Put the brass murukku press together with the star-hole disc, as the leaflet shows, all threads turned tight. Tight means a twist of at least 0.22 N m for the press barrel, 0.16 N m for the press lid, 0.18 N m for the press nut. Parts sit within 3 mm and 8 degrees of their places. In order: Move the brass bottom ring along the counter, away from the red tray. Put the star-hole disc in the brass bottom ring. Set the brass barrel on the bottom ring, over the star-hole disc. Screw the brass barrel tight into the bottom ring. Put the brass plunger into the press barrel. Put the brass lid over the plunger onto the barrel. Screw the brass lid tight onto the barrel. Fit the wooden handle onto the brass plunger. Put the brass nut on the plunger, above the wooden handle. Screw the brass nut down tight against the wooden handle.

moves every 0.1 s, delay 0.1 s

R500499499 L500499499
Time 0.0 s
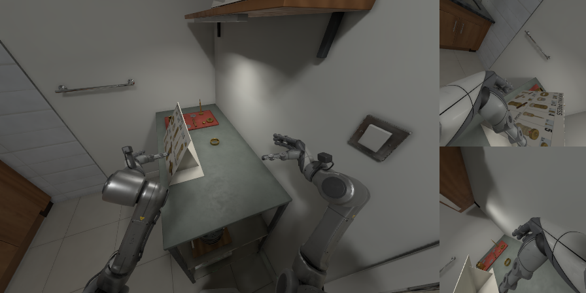C540 R545587353420525555556497583104t509490633i525612635m507613635r489613631e553649261 L431600358537532587591470473104t509510633i525388635m506387635r489387631e417646258 E498540

Ri499500500m500498500
Ri497500500m499479498r500489501
Ri494500500m498453484r499455493
Ri493500500m500443458r499438468
Rm501461455r500449443
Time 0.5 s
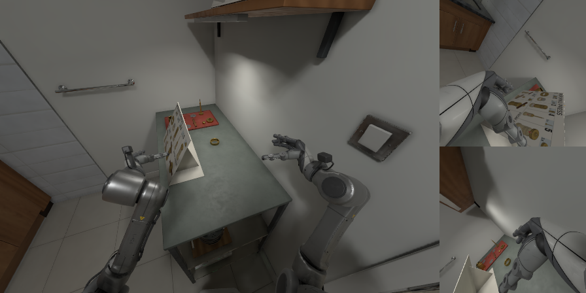C540 R545587353420525555556497583093t509490633i521612635m505586631r488593632e553649261 L431600358537532587591470473104t509510633i525388635m506387635r489387631e417646258 E498540

Rm502485469r500478451
Rr501496479
Rm500499493r501500494
Rr501501497
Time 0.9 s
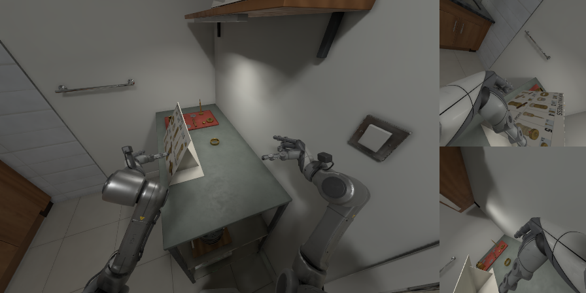C540 R545587353420525555556497583073t509490633i517611635m507547585r488543574e553649261 L431600358537532587591470473104t509510633i525388635m506387635r489387631e417646258 E498540

Rm500500497 Li499500500m500502500
Li497500500m499521498r499511501
Li494500500m498547484r499545493
Li493500500m500557458r500562468
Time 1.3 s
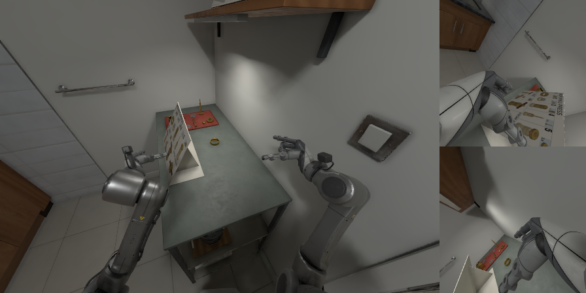C540 R545587353420525555556497583073t509490633i517611635m507547580r489544571e553649261 L431600358537532587591470473103t509510633i524387635m506395635r488390632e417646258 E498540

Lm502539455r501551444
Lm502515469r502522452
hold
Lm500501493r500500492
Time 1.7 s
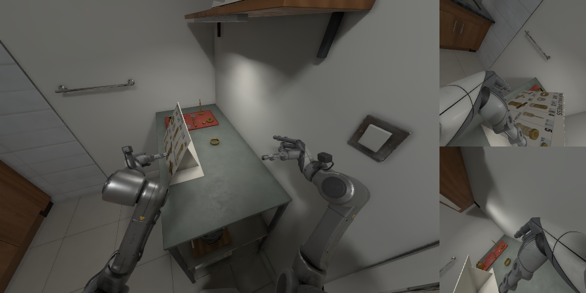C540 R545587353420525555556497583073t509490633i517611635m507547580r489544571e553649261 L431600358537532587591470473073t509510633i517389635m507452587r489457579e417646258 E498540

hold
R500496499 L500496499m500500497
R500489499e500491501 L500489499e500491501
R500481499e500482500 L500481499e500482500
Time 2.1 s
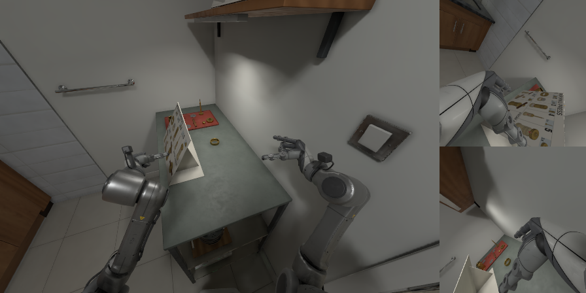C540 R545586353420525555556497583073t509490633i517611635m507547580r489544571e553649261 L431600358537532587591470473073t509510633i517389635m507453581r489457571e417646258 E498540

R500476498e500477500 L500476498e500477500
R500478498e500478500 L500477498e500478500
R500482499e498480497 L500482499e500480498
R500490499e498488497 L500490499e500488497
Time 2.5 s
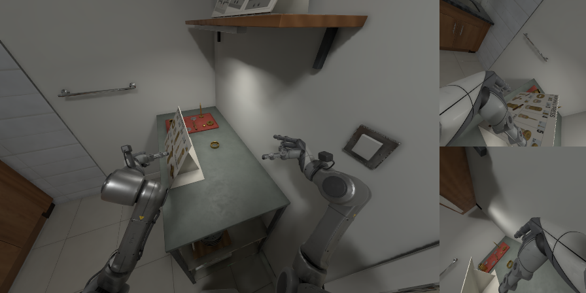C540 R545586353420525555556497583073t509490633i517611635m507547580r489544571e553649261 L431599358537532587591470473073t509510633i517389635m507453580r489457571e417646259 E498540

L500497499e500497499
Le500501501
hold
hold
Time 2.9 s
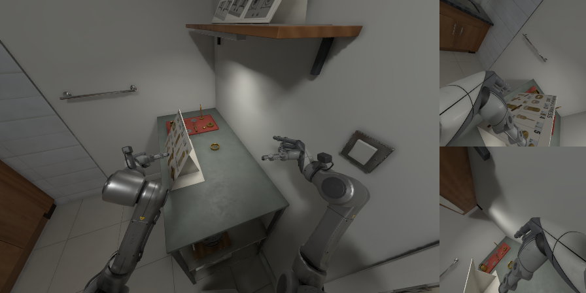C540 R545587353420525555556497583073t509490633i517611635m507547580r489544571e553649261 L431600358537532587591470473073t509510633i517389635m507453580r489457571e417646258 E498540

hold
B500500505
B500500514
B500500526
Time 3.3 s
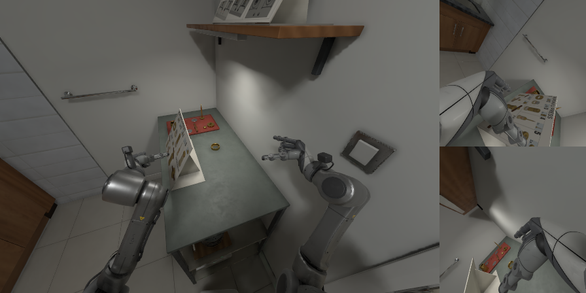C540 R545587353420525555556497583073t509490633i517611635m507547580r489544571e553649260 L431600358537532587591470473073t509510633i517389635m507453580r489457571e417646258 E498540

B499500538
B499500549
B499500558
L500499498 B499501566
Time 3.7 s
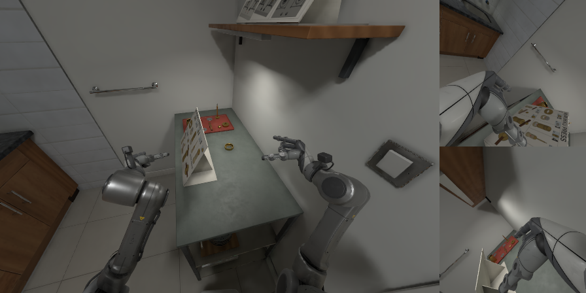C540 R545587353420525555556497583073t509490633i517611635m507547580r489544571e553649260 L431600358537532587591470473073t509510633i517389635m507453580r489457571e417646258 E498540

B499501573
B499500577
B499500580
B499500580
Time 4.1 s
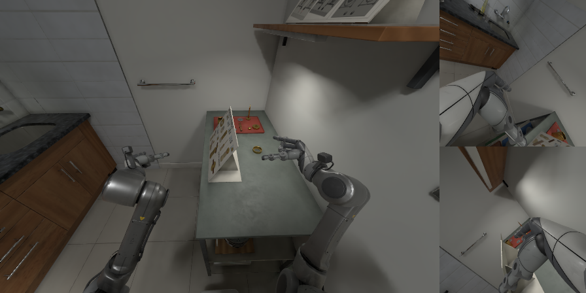C540 R545587353420525555556497583073t509490633i517611635m507547580r489544571e554649259 L431600358537532587591470473073t509510633i517389635m507453580r489457571e418646260 E498540

B499500578
B499500574
B499501569
B499501562
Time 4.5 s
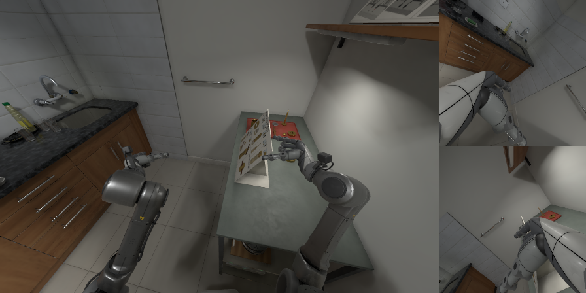C540 R545587353420525555556497583073t509490633i517611635m507547580r489544571e554649259 L431600358537532587591470472073t509510633i517389635m507453580r489457571e418646260 E498540

B499500554
B500500544
B500500533
B500500521
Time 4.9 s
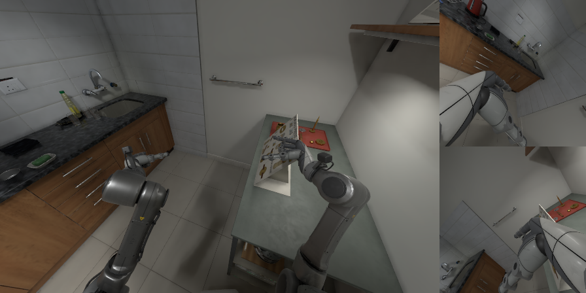C540 R545587353420525555556497583073t509490633i517611635m507547580r489544571e553649260 L431600358537532587591470472073t509510633i517389635m507453580r489457571e418646259 E498540

hold
hold
hold
B500500501
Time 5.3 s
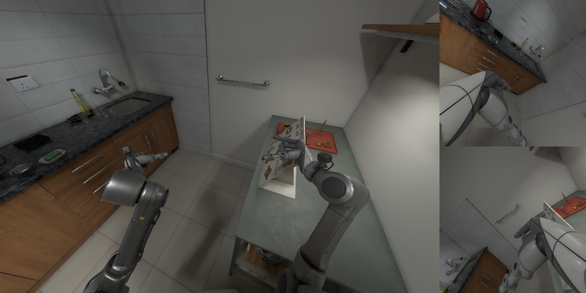C540 R545587353420525555556497583073t509490633i517611635m507547580r489544571e553649260 L431600358537532587591470473073t509510633i517389635m507453580r489457571e417646258 E498540

R500497499501500503500e501500500
R500492498502499509500e503501497
R500487497502499515500e505501495
R502482495503498522500e506502493
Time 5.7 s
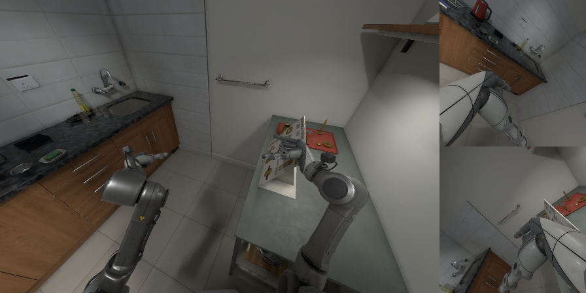C540 R545585353418517554555501583073t509490633i517611635m507547580r489544571e553649260 L431600358537532587591470473073t509510633i517389635m507453580r489457571e417646258 E498540

R505478493503497528500e508503490
R510475492503496535500e510503487
R516472490502495542500e511503484
R525471488501493549500e512503483
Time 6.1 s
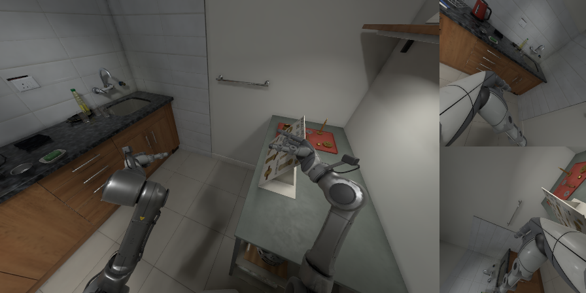C540 R547574350417478550547521586073t509490633i517610635m507547580r489544571e557650256 L431600358537532587591470473073t509510633i517389635m507453580r489457571e417646258 E498540

R536473488499491555500e513503481
R547477488498489560500e514502479
R558484489497487565500e514501477
R568495491496486569500e514501476
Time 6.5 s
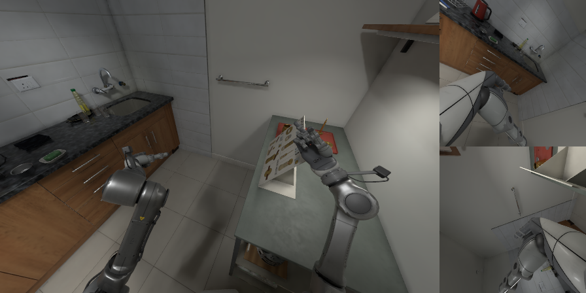C540 R565561346452423542505546589073t509490633i517610635m507547580r489544571e563651248 L431600358537532587591470472073t509510633i517389635m507453580r489457571e417646258 E498540

R577508494496485572500e514501476
R581523497496485573500e513500476
R583537499496486574500e513498476
R580550499497488574500e512498477
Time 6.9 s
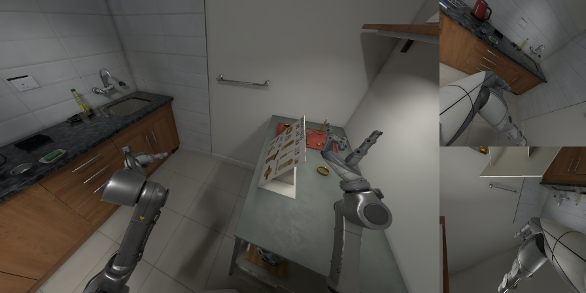C540 R601566344532418547445523580073t509490633i517610635m507547580r489544571e571651238 L431600358537532587591470472073t509510633i517389635m507453580r489457571e417646258 E498540

R573560498499491572500e511497478
R565568496500494569500e512497478
R556573494500498565500e512496479
R545573491501501560500e512495481
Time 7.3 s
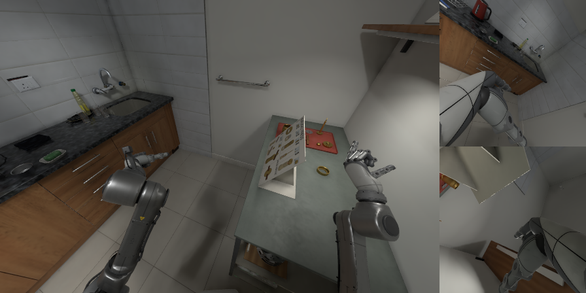C540 R633594344581481556442461571073t509490633i517610635m507547580r489544571e576650228 L431600358537532587591470473073t509510633i517389635m507453580r489457571e417646258 E498540

R536568488501504554500e511495483
R528562486501505547500e510495485
R520554487501506540500e509496487
R513543488501506532500e507496490
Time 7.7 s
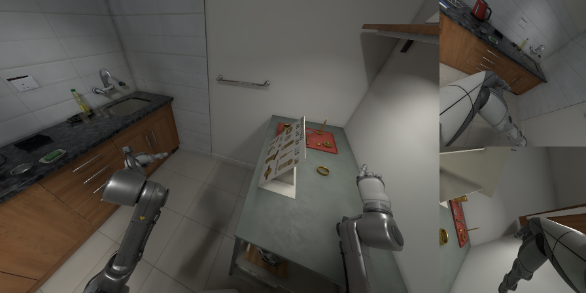C540 R648625339574541553487431572073t509490633i517610635m507547580r489544571e581648220 L431600358537532587591470473073t509510633i517389635m507453580r489457571e417646258 E498540

R508532489500506523500e506497493
R505520492500504514500
R502508496500502507500
R500501498
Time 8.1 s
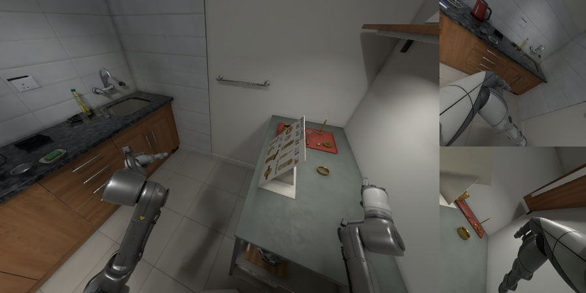C540 R651638336562561549513430571073t509490633i517610635m507547580r489544571e582647217 L431600358537532587591470473073t509510633i517389635m507453580r489457571e417646258 E498540

hold
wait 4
R499498498
hold
hold
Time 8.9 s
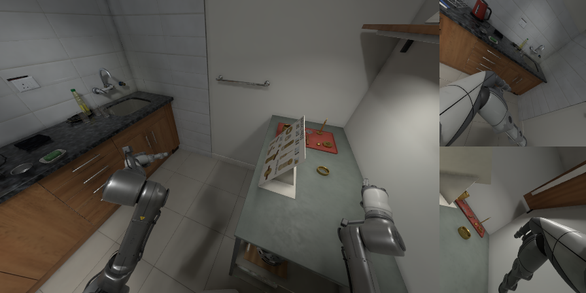C540 R651638336562562548514431571073t509490633i517610635m507547580r489544571e583646217 L431600358537532587591470473073t509510633i517389635m507453580r489457571e417646258 E498540

hold
R501500510497502505500t501505501i500497501
R501501523494504510500t501509501i499493501
R502502535492506516500t502511500i500491500
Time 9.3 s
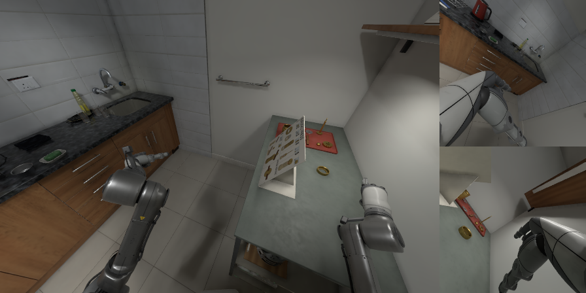C540 R651639339560566545518434572068t509493634i517608636m507547580r489544571e585646218 L431600358537532587591470473073t509510633i517389635m507453580r489457571e417646258 E498540

R503504543492509520500t501505500i500494500
R504505549493511524500t500510501i500491501m500500499r500500499
R503506551494513527500t500501500i500500499m500501500r500499500
R504507551497514528500t500502499i500499499m500500501
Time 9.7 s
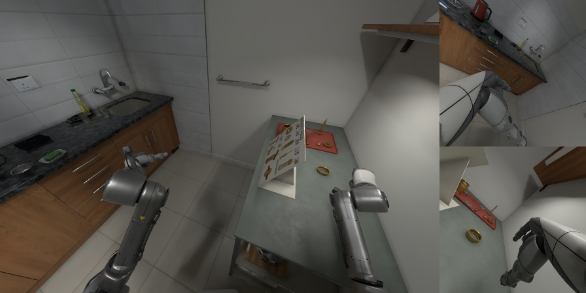C540 R652643357541586531546451574051t511504635i516597636m507547580r489544571e594644241 L431600358537532587591470473073t509510633i517389635m507453580r489457571e417646258 E498540

R504508550501516529500t500512500i500489500m500500499r500500499
R504511549504517529500t500499500i500499500m500499500r500501500e490480570
R504514547506518528500t500497500r500500501e490477562
R504516542508518525500m500500501r500500501
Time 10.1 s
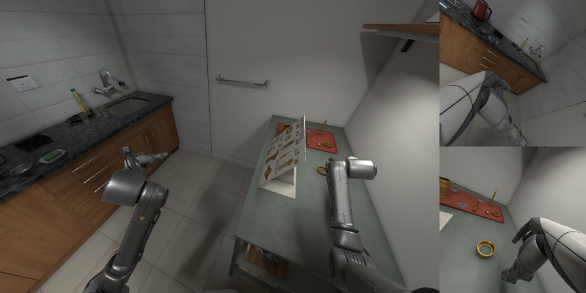C540 R653648378508596527577477559046t512508634i516594636m507547580r489544571e592637272 L431600357537532587591470473073t509510633i517389635m507453580r489457571e417646257 E498540

R503517536509517521500
R502517528509515516500
R501517521508512511500
R500517512505508507500
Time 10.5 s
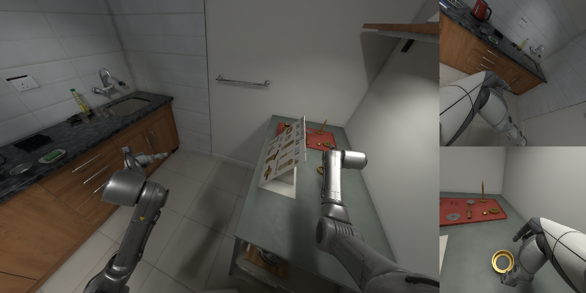C540 R653655393487591538592497538051t511504634i516597635m507547581r489543571e588629291 L431600357537532587591470473073t509510633i517389635m507453580r489457571e417646257 E498540

R500514505503504503500
R499508501502502501500
R499502499
hold
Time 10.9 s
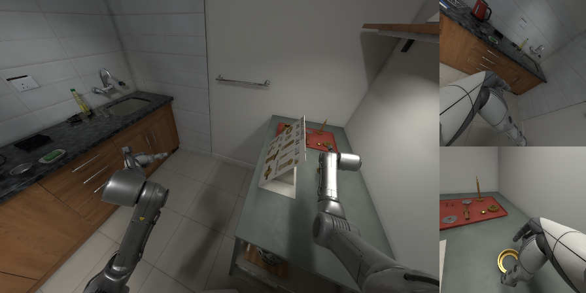C540 R653660396485589543594501533051t511504634i516597635m507547581r489543571e587627294 L431600357537532587591470473073t509510633i517389635m507453580r489457571e417646257 E498540

hold
R499503499
R499508498
R499512498
R499513498
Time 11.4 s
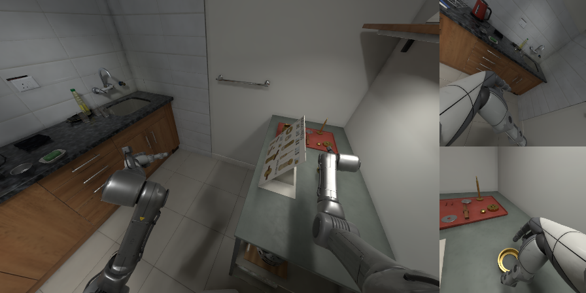C540 R653662396485589543594500533051t511504634i516597635m507547581r489543571e587628293 L431600357537532587591470473073t509510633i517389635m507453580r489457571e417646257 E498540

R499512499
R499511499
R499507499
R499505499
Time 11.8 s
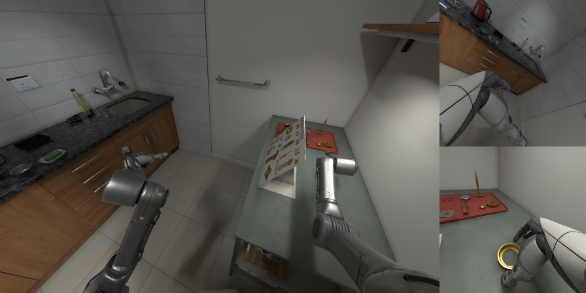C540 R653668396485589543594500533051t511504634i516597635m507547581r489543571e586628293 L431600357537532587591470473073t509510633i517389635m507453580r489457571e417646257 E498540

R499502499
hold
hold
Rt500502500i500496500
Rt501504500i500495500
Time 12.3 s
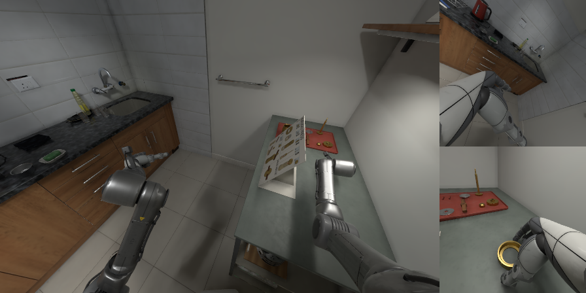C540 R653670396485589543594500533051t511505634i516597635m507547581r489543571e586628293 L431600357537532587591470473073t509510633i517389635m507453580r489457571e417646257 E498540

Ri500495500
Rt501504500i500495500
Rt501504500i500495500
Rt501504500i499500500
Ri500502500
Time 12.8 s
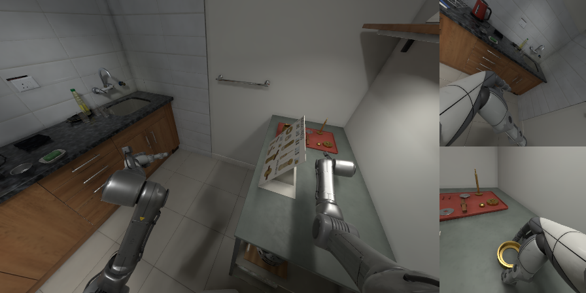C540 R653670396485589543594500533042t512510634i516589635m507547581r489543571e586628293 L431600357537532587591470473073t509510633i517389635m507453580r489457571e417646257 E498540

Rt500503500i500502500
hold
Rt500499500i500498500
Rt500509500i501488500m500500498r500500498
Rt501520498i502478498m500500496r500500497
Rt502527495i503473495r500500497
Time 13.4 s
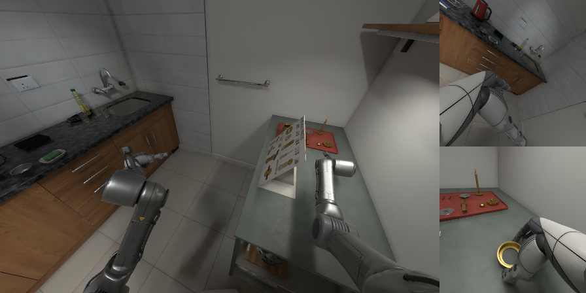C540 R653670396485589543595500533039t512512634i516589635m507547580r489543571e586628293 L431600357537532587591470473073t509510633i517389635m507453580r489457571e417646257 E498540

Rt501527495i502475495m500500497r500500497
R498493498t502528495i502473495m500500497r500500497
R498484497t502528495m500500497r500500497
R493477490500498499500t502528495m500500497r500501497
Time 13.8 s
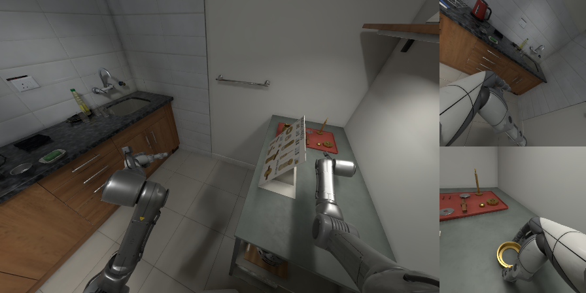C540 R653669395485589543595500533037t513514634i517587635m507547575r489544567e586628293 L431600357537532587591470473073t509510633i517389635m507453580r489457571e417646257 E498540

R484475478500495499500t502528495m500500497r500501497
R476478466500492500500t502528495m500500497r500501497
R471481459500490501500t502528495m500500497r500501497
R468486456500489501500t502528495m500500497
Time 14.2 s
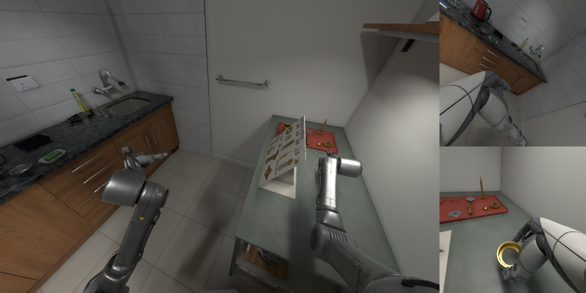C540 R647660387483589542592499538037t513514634i517587636m507547571r489545563e583634285 L431600357537532587591470473073t509510633i517389635m507453580r489457571e417646257 E498540

R467489455500489500500t502528495m500501498r500501499
R467491455500489500500t502528495m500501498r500501499e492519457
R468492454500489501500t502528495m500501499e501516451
R467494454500488501500t502528495e507512447
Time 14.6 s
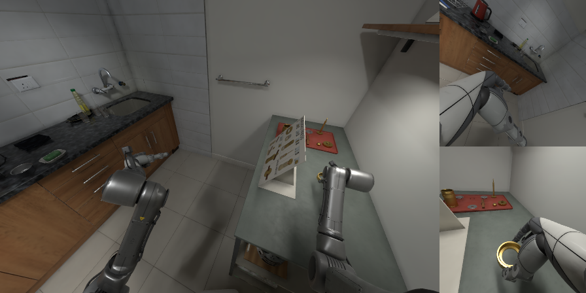C540 R634656369478589539586499551037t513514634i517587636m507548568r489546560e578644268 L431600357537532587591470473073t509510633i517389635m507453580r489457571e417646257 E498540

R467494454500488501500t502528495e506510448
R467495454499488501500t502528495e510506446
R467496454499488501500t502528495e508503446
R468496456500489501500t502528495e501501452
